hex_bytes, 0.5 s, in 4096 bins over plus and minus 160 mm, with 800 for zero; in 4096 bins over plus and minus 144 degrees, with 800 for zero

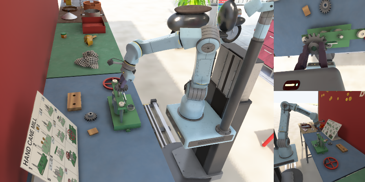R -53 600 949, -38 92 -12, -32 -1 95, 27. Base. Camera 1650, 3 57 82, 100 -5 0

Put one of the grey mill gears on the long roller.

80193688E7ED7FE830C87800800800
